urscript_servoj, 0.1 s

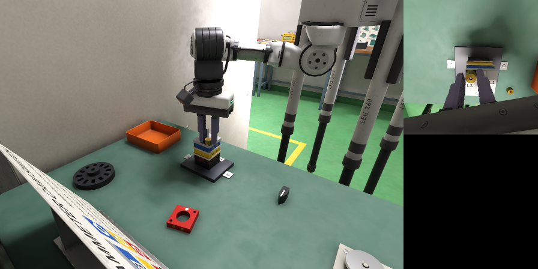R joints 47 93 -80 111 -84 98 -153, 692 70 110, -1 -1 -100, 62 -79 0, 21. Torso joints 626. Base. Camera 945 510 390, -41 -78 -47, -88 48 -1
servoj([0.8142, 1.6172, -1.4026, 1.9418, -1.4619, 1.7188, -2.6702])
rq_move(207)
set_torso([0.626])
set_base([0.000, 0.000, 0.0000])

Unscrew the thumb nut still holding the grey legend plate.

servoj([0.8135, 1.6190, -1.4010, 1.9403, -1.4595, 1.7206, -2.6694])
rq_move(191)
